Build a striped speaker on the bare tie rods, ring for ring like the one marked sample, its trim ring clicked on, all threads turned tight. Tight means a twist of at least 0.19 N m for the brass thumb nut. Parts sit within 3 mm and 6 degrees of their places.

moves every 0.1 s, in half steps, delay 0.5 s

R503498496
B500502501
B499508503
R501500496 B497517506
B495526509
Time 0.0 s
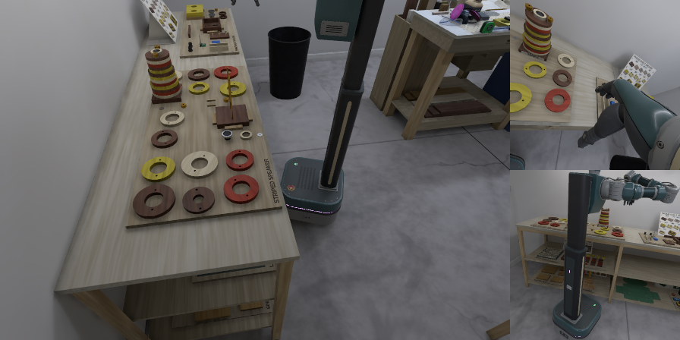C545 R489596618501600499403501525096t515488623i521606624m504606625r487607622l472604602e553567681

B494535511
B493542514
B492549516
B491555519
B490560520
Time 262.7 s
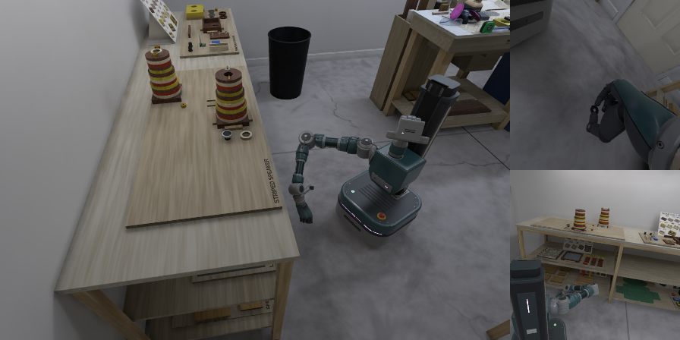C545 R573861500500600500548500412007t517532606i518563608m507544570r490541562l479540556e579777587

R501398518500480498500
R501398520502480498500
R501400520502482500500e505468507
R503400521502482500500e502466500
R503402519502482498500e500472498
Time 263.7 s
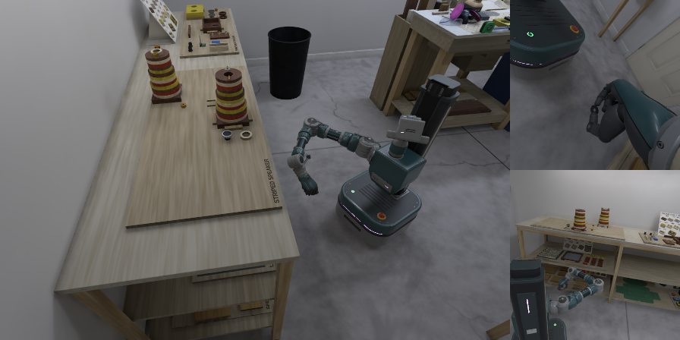C545 R573808510500600500575500433007t517532606i518563608m507544570r490541562l479540556e584759597

hold
hold
R502498498
R502494498e500494500
R502486500e500486500
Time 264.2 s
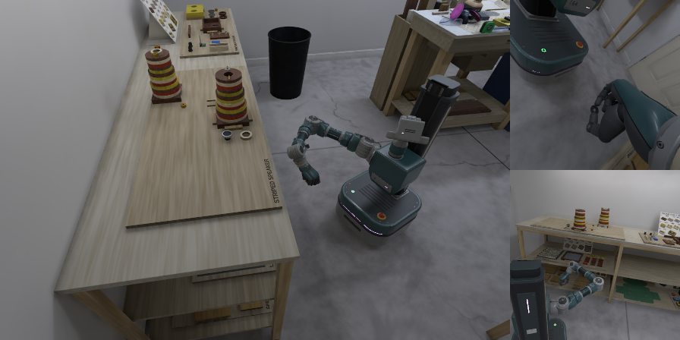C545 R573793513500600499581500441007t517532606i518563608m507544570r490541562l479540556e584755597

R500478500e500480500
R500472500e500474500
R502466500e500466500
R502460500e500460500
R502454500e500458500
R500448498e498456498
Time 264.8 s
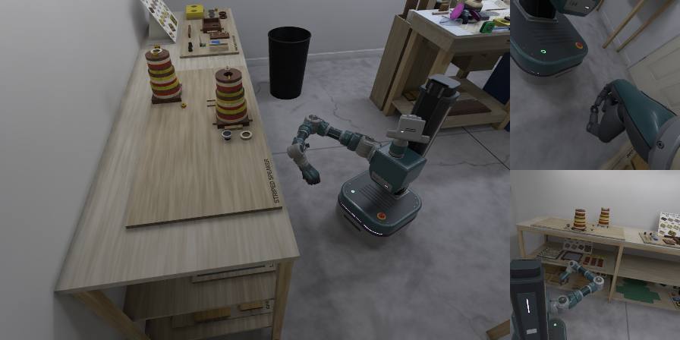C545 R574791513500600500580500441007t517532606i518563608m507544570r490541562l479540556e584754597

R500444498e498452498
R502448500e500454500
R502452500e500454500
R502452500e500454500
R502454500e500454500
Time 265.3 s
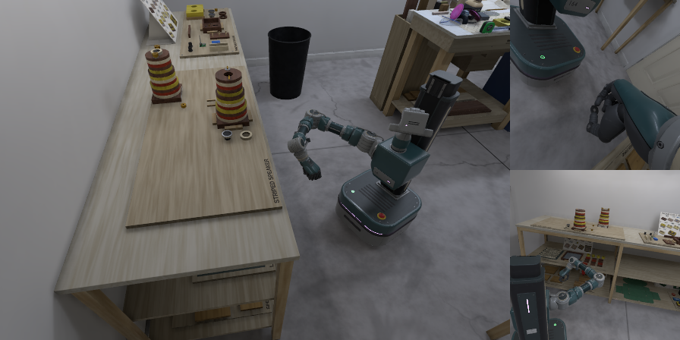C545 R574781513500600499580500441007t517532606i518563608m507544570r490541562l479540556e584744597

R502452500e500454500
R502452500e500454500
R500452498e500454500
R502456498e500456500
R502454500e500456500
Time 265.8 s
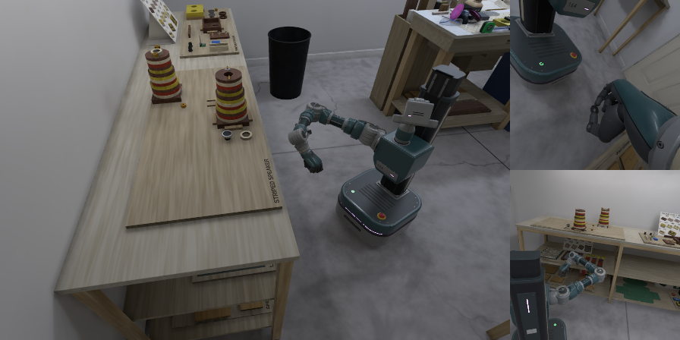C545 R573768513500600499580500441007t517532606i518563608m507544570r490541562l479540556e584732596

R502452500e500456500
R500454500e500456500
R502458500e500458500
R502456500e500456500
R502452498e500454500
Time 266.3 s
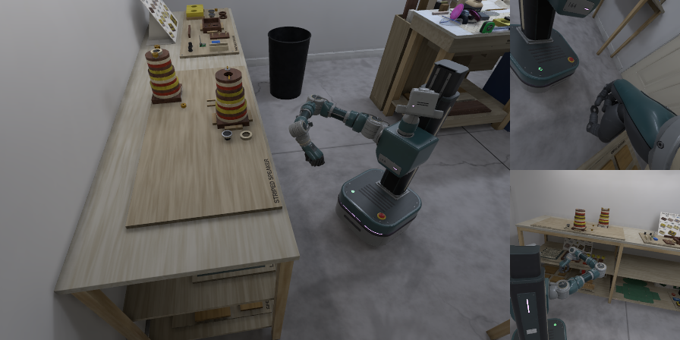C545 R574756513500600500580500441007t517532606i518563608m507544570r490541562l479540556e584720596

R502454498e500456500
R502458500e500458500
R502456500e500458500
R502452500e500456500
R502452498e500456500
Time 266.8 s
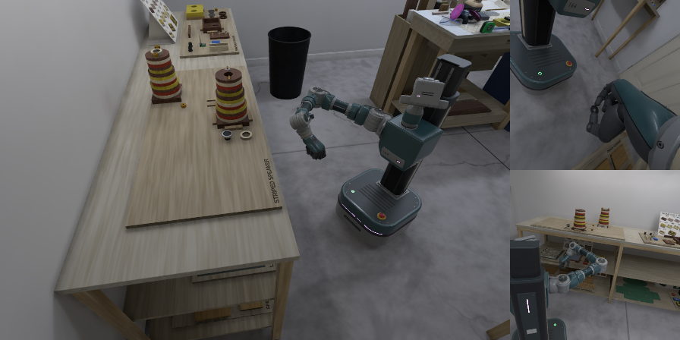C545 R573744513500600500580500441007t517532606i518563608m507544570r490541562l479540556e584708597

R502456500e500456500
R502454500e500456500
R502454500e500456500
R502456498e500456500
R502456498e500456500
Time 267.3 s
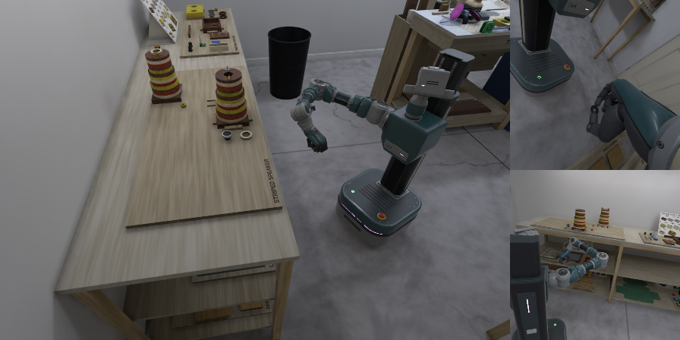C545 R573732513500600499580500441007t517532606i518563608m507544570r490541562l479540556e584696597

R502454498e500456500
R502454500e500456500
R502454500e500456500
R502456500e500456500
R502454500e500456500
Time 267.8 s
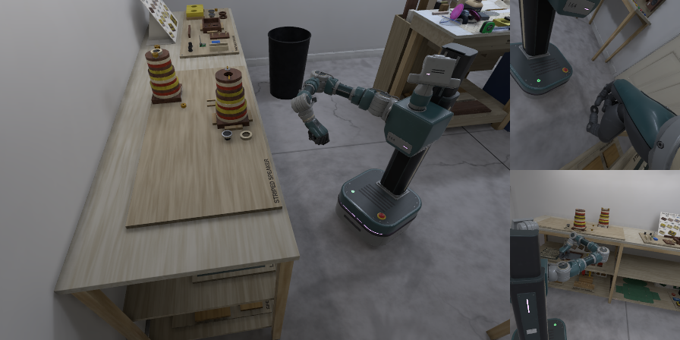C545 R573720513500600500580500441007t517532606i518563608m507544570r490541562l479540556e584684597

R502456500e500456500
R502460498e500456500
R502466498e500458500
R502472498e500468500
R502480500e500480500
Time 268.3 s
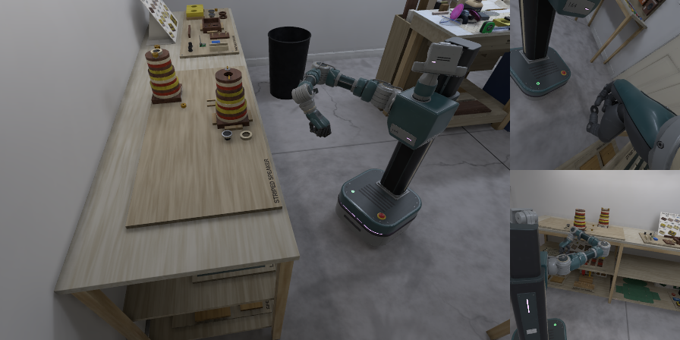C545 R573709513500600500580500441007t517532606i518563608m507544570r490541562l479540556e584672597

R502488500
hold
hold
hold
hold
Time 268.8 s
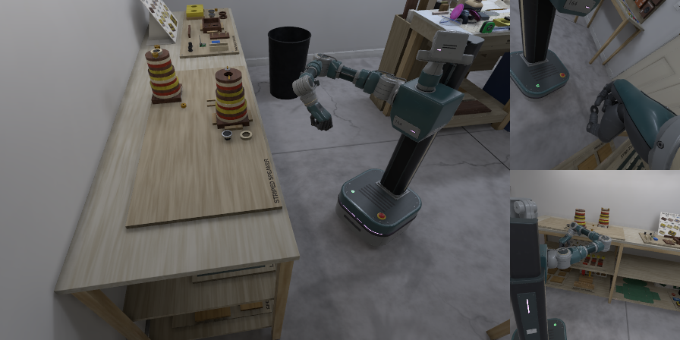C545 R573700513500600500580500441007t517532606i518563608m507544570r490541562l479540556e584661597

R502494498
R502490498e500492500
R502484500e500484500
R502478500e500478500
R502472500e500472500
R502464498e500466500
R504458499e500460500
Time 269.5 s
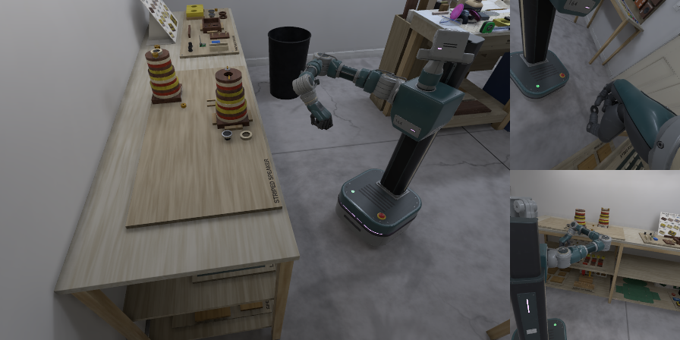C545 R573699513500600499580500441007t517532606i518563608m507544570r490541562l479540556e584660597

R504452501e500456500
R502446500e500454500
R502444500e498454498
R502448498e498454498
R502452498e500452500
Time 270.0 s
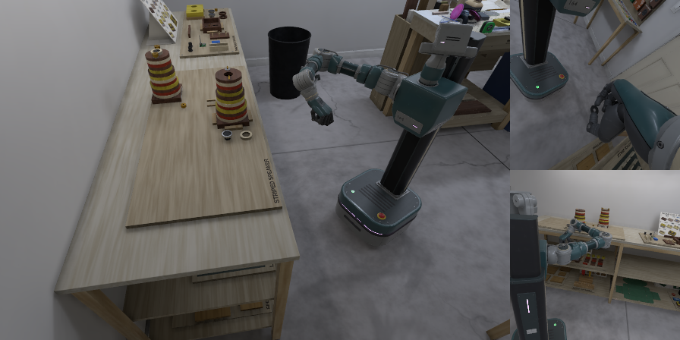C545 R573692513500600500580500441007t517532606i518563608m507544570r490541562l479540556e584654597

R502452500e500452500
R504452501e500454500
R504450501e500454500
R502450498e500454500
R502452498e500454500
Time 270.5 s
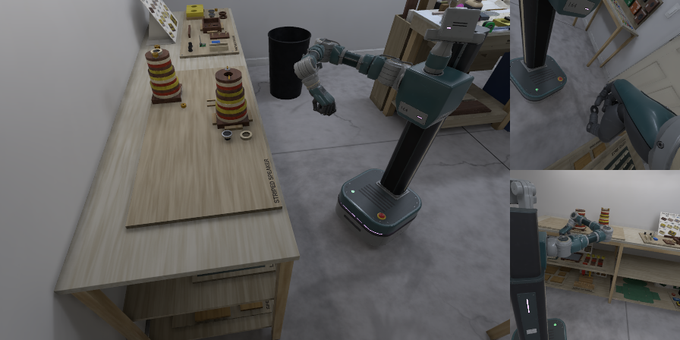C545 R573679513500600499581500441007t517532606i518563608m507544570r490541562l479540556e584641596

R502452498e500454500
R502456500e500456500
R502454500e500456500
R504456501e500456500
R504452499e500454500
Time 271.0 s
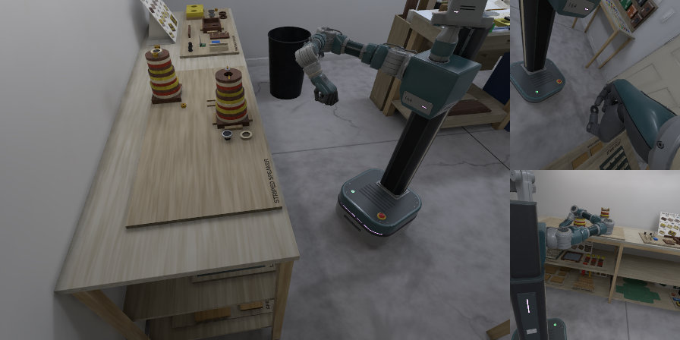C545 R573666513500600499580500441007t517532606i518563608m507544570r490541562l479540556e584629596

R504452499e500454500
R502450498e500454500
R502454500e500456500
R502454500e500456500
R504454501e500454500
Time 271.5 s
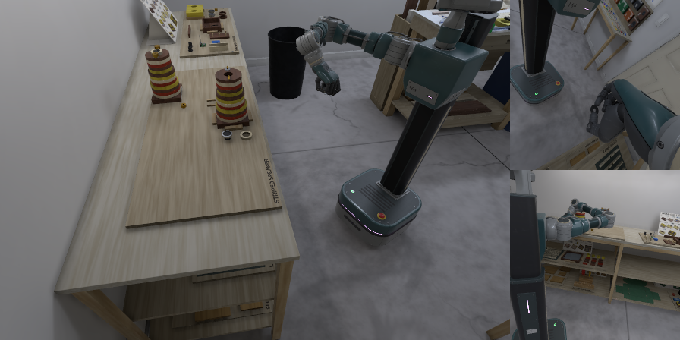C545 R573654513500600499581500441007t517532606i518563608m507544570r490541562l479540556e584617596

R504452499e500454500
R504452499e500454500
R502450498e500454500
R502452500e500454500
R502456500e500454500
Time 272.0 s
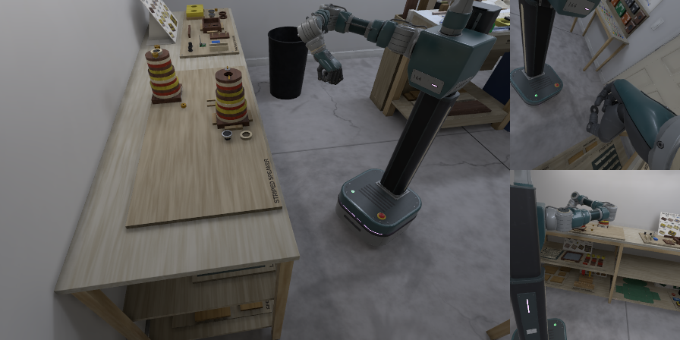C545 R573642513500600500580500441007t517532606i518563608m507544570r490541562l479540556e584605596

R504456499e500454500
R504450499e500454500
R504450499e500454500
R502452500e500454500
R502452500e500454500
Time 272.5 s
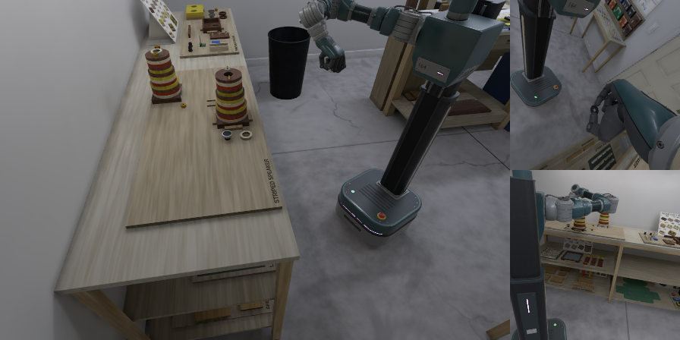C545 R573629513500600499580500441007t517532606i518563608m507544570r490541562l479540556e584592596

R502452498e500454500
R504454499e500454500
R504460499e500456500
R504468501e502460502
R504476501e500472500
